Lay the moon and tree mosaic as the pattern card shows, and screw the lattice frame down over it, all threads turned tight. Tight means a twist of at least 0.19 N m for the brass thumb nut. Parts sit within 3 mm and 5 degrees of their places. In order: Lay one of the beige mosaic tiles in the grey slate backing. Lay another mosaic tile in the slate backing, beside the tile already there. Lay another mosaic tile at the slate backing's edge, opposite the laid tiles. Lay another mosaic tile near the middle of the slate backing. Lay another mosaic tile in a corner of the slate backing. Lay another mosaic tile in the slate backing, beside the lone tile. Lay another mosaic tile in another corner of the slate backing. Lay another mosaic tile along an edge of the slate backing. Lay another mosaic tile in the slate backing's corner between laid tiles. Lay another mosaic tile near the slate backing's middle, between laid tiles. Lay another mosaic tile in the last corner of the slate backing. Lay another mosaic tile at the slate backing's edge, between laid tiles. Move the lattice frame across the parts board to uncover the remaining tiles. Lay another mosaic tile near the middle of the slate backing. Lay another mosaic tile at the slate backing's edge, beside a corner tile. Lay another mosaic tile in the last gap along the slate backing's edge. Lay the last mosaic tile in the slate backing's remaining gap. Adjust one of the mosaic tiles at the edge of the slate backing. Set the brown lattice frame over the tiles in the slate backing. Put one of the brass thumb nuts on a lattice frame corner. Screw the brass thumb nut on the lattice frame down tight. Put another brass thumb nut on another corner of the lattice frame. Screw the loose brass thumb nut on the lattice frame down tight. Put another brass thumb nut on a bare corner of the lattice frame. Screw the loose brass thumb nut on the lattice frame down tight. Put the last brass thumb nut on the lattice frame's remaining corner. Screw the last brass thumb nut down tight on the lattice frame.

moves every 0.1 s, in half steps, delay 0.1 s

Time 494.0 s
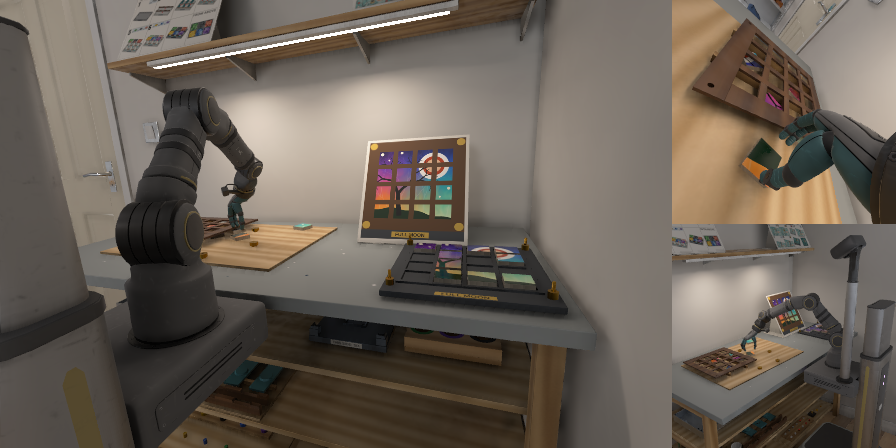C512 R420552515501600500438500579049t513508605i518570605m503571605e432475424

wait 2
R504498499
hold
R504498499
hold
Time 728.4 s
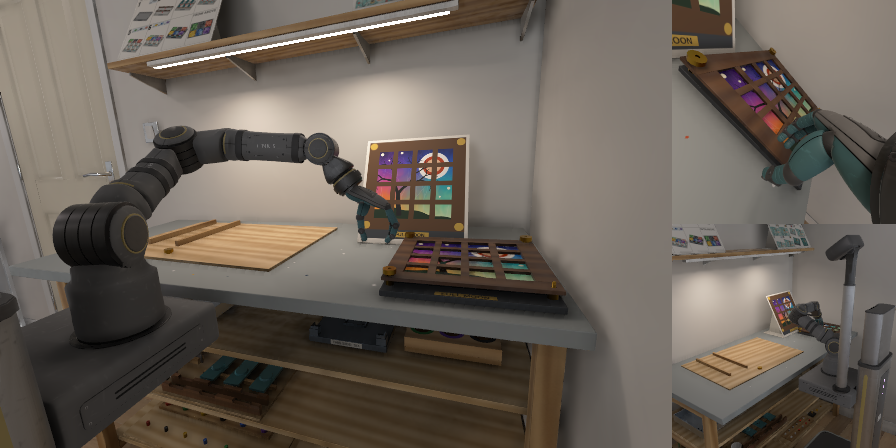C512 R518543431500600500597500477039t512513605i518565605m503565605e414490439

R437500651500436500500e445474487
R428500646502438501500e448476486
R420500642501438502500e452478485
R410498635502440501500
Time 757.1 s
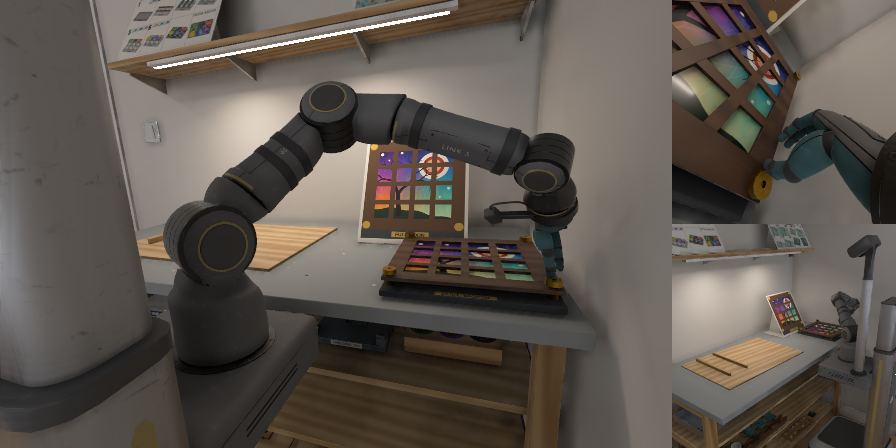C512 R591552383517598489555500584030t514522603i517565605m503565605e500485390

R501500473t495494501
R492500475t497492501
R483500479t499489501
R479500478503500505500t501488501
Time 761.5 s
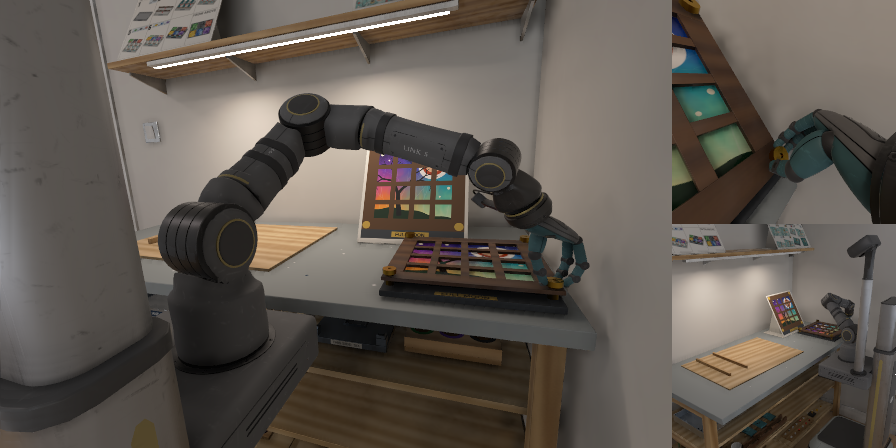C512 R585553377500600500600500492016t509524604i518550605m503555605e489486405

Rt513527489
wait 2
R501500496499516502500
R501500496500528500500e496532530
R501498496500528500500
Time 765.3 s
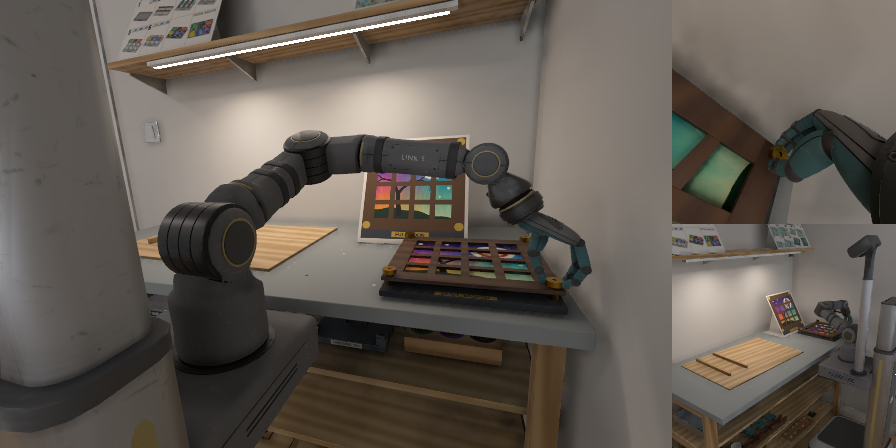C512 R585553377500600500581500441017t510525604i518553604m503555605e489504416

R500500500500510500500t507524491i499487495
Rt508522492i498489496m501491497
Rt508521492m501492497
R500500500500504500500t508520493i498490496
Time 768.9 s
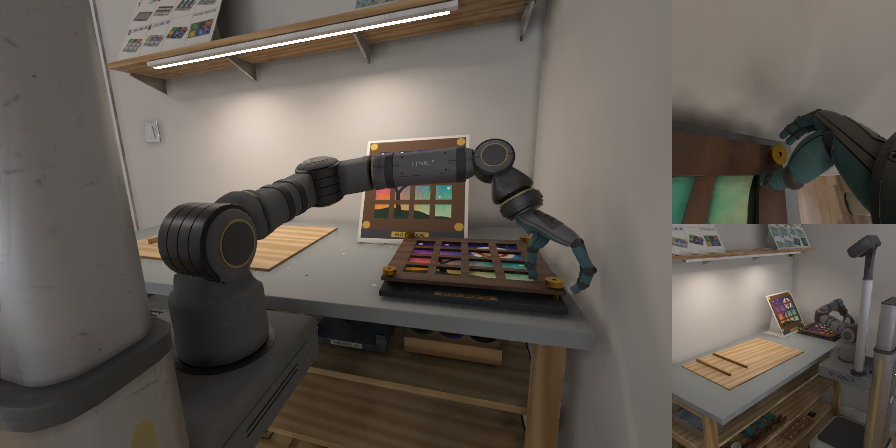C512 R585553376501600500556500417052t512507604i518572605m503572605e492512416

R499472502
R495450503
R480426507
R461410514
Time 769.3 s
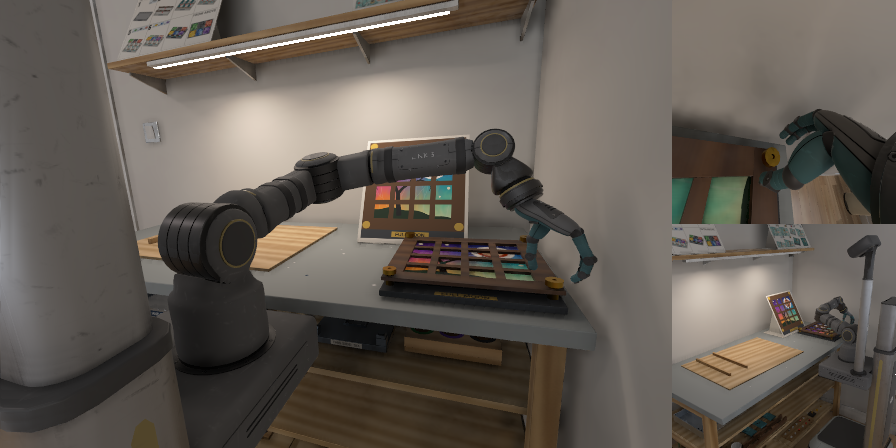C512 R583543377501600500556500417052t513507604i518572605m503572605e491508416

R442404522e454462517
R433410526e447468519
R434430524e447478521
R442452522
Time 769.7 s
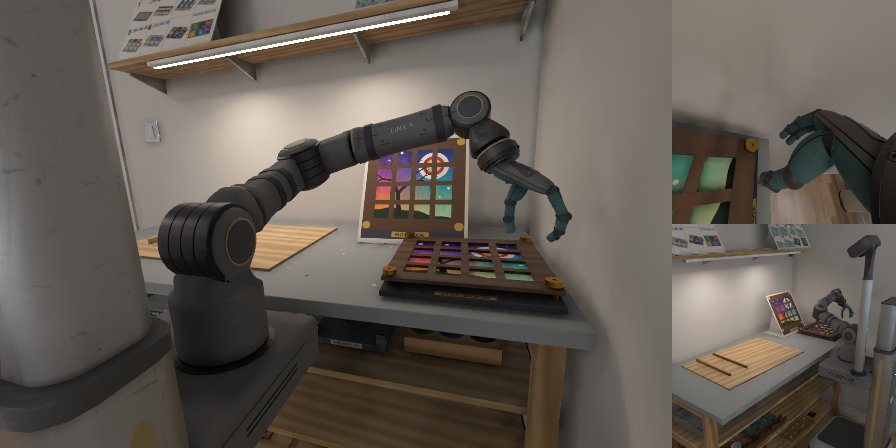C512 R574530381501600500556500417052t513507604i517572605m503572605e482502419

R463476515
R483490508499500502500
R498498501
hold
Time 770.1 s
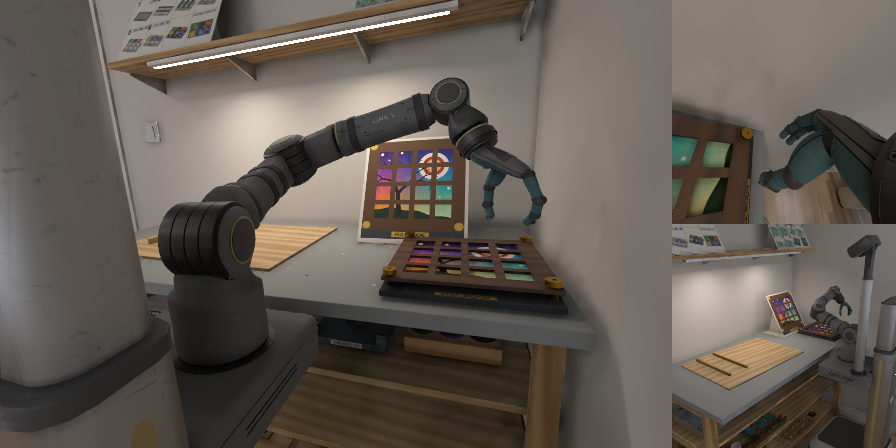C512 R569526383501600500556500417052t513507604i517572605m503572605e478501421

hold
R500500500
hold
hold
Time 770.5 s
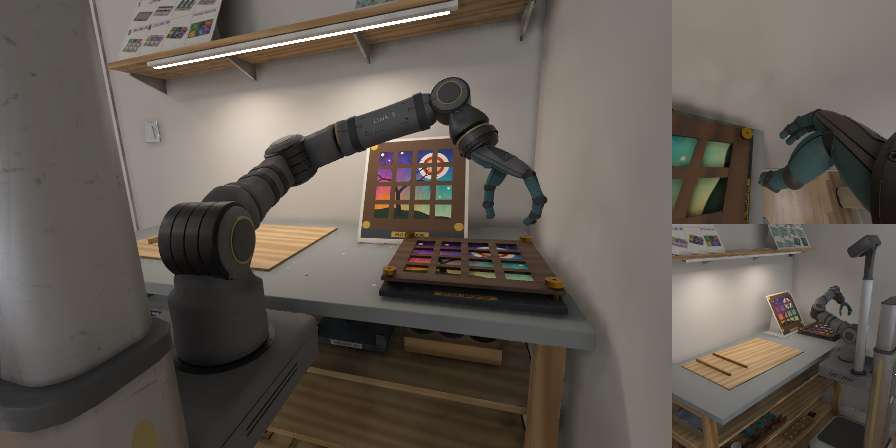C512 R569527383500600500556500417052t513507604i517572605m503572605e478501421

hold
hold
hold
hold
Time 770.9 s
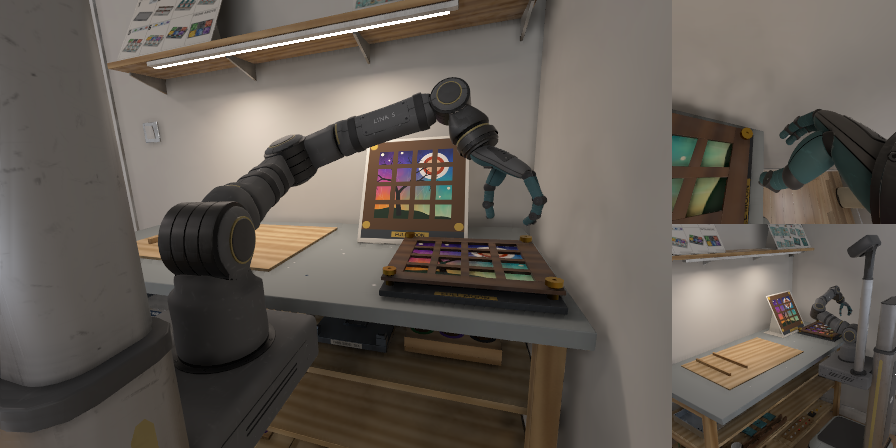C512 R569527383500600500556500417052t513507604i517572605m503572605e478501421

done
